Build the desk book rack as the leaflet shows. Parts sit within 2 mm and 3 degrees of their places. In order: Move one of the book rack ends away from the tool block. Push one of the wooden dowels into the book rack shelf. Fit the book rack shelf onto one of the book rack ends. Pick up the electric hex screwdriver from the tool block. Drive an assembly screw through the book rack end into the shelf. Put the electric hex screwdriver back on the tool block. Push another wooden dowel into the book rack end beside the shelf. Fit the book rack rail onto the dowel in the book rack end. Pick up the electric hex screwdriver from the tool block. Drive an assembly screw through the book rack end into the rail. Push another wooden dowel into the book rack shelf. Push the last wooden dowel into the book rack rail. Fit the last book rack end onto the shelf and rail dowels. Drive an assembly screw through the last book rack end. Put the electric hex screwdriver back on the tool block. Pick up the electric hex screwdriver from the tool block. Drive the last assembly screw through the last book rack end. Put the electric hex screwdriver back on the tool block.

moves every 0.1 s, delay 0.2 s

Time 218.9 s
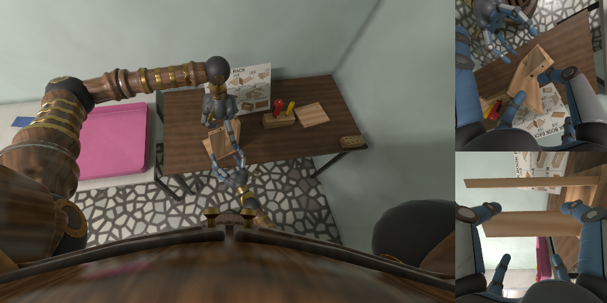C565 R493728348456500590435569468160t500410678i589500679m500590679r411501679e569669211 L488677367500600500410500456083t500552681i631500669m500450681r369500669e388604338

hold
hold
hold
Lt500501500
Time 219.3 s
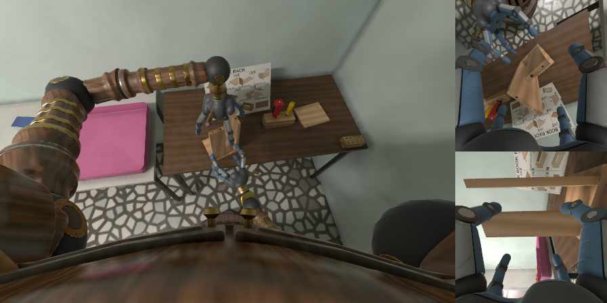C565 R493728348456500590435569468160t500410678i589500679m500590679r411501679e569669211 L488677367500600500410500456195t500609679i610500678m500391679r390500678e388604338

Rt500506500i495500500m500495500r505499500 L497499498502499500500t500492500i494500500m500505500r506500500
Rt500511500i489500500m500489500r511499500 L490499497505498500500t500487500i488500500m500511500r511500500
Rt500512500i488500500m500488500r512500500 L479498496508497499500i488500500m500512500r512500500
Ri488500500m500488500r512500500 L467498495512496499500t500493500i488500500m500511500r512500500
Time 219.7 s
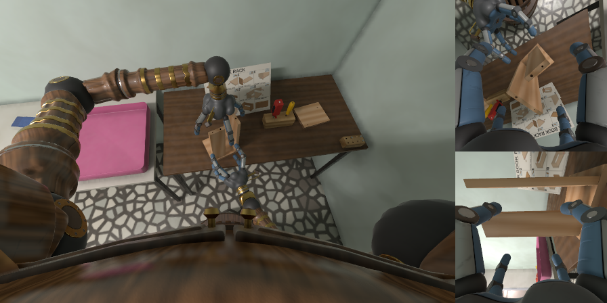C565 R493728348456500590435569468154t500414678i587500679m500587679r414500679e569669211 L487677367500600502411501455190t500604679i606500679m500394679r394500679e386605337

Rt500504500i488500500m500488500r512500500 L457498493514494499500t500495500i488500500m500511500r512500500e456499470
Rt500504500i488500500m500488500r512500500 L452497493513493498500t500496500i488500500m500511500r512500500e452498463
Rt500506500i488500500m500488500r512500500 L450497493511494498500t500495500i488500500m500511500r512500500e453498458
Rt500508500i488500500m500488500r512500500 L451497494509494498500t500493500i488500500m500511500r512500500e456496456
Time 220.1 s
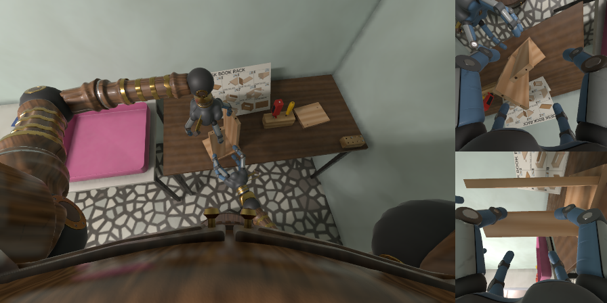C565 R493728348455500590435569468128t500424678i571500679m500571679r429500679e569669211 L471676366501598521414512449164t500593679i589500679m500409679r410500679e367605323

Rt500512500i488500500m500488500r512500500 L451497494507493498500t500492500i488500500m500511500r512500500e460494455
Rt500512500i488500500m500488500r512500500 L451497495504493498500t500491500i488500500m500511500r512500500
Rt500511500i488500500m500488500r512500500 L452497495501493498500t500491500i488500500m500512500r512500500
Rt500511500i488500500m500488500r512500500 L452496495499493499500t500491500i488500500m500512500r512500500
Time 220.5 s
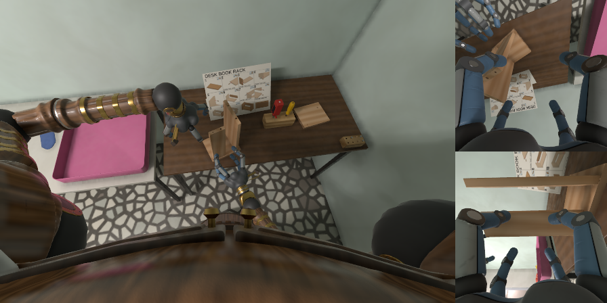C565 R493728348455500590436569468101t500436678i557500679m500557679r444500679e569669211 L449675364502594533421522443142t500584679i575500679m500423679r425500679e348602302

Rt500511500i488500500m500488500r512500500 L451496495497494499500t500491500i488500500m500512500r512500500
Rt500511500i488500500m500488500r512500500 L451496496494494498500t500491500i488500500m500512500r512500500e478481464
Rt500511500i495500500m500495500r505500500 L451496496492493499500t500489500i488500500m500512500r512500500e482478472
Rt500511501i495500500m500495500r505500500 L451496496489493499500t500488500i488500500m500513500r512500500e487478480
